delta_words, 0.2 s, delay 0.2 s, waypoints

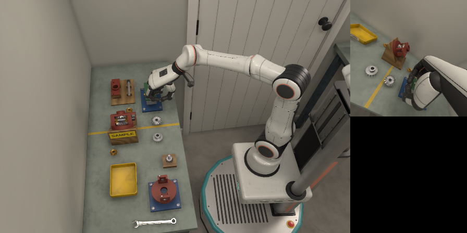R -74 1052 857, -6 100 -2, -99 -6 -9, 0, tips 25 51 155, 27 77 155, 10 64 89, -15 61 79, -31 59 72. Base. Camera 1147, 0 81 59, 100 0 0

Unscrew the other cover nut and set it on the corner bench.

R right 23 down 16 near 16 cw 30 tipright 1 open 1t502509495i500497499m500500500r500501500l501499500 B500500500
